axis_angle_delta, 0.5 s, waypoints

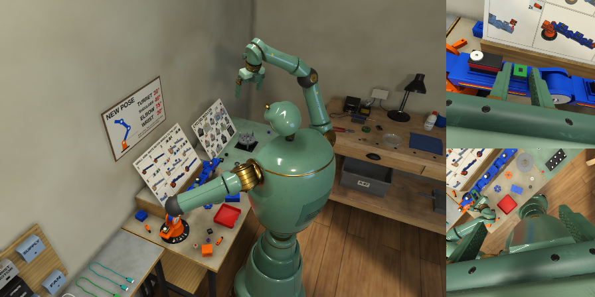R 302 34 718, 19 0 -98, 0 -100 0, 110. L 377 365 151, 77 43 -47, 49 -87 1, 28. Base. Camera -657 821 1354, 65 -44 -62, -56 -83 -1

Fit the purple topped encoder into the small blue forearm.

right position: -0.1 -0.1 0.0; rotation: -0.57 0.82 -0.05 0.4
left position: -1.4 1.5 3.5; rotation: -0.18 0.91 -0.36 11.2
base: 0.0 0.0 0.0
